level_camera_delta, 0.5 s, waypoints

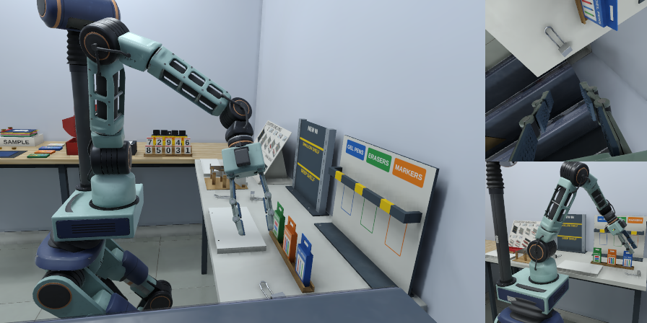R 44 315 629, 21 80 -56, 97 -24 1, 52. Base. Camera 505, 1 26 96, 100 -5 0

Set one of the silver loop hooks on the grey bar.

R547580496481458524500 B500500500
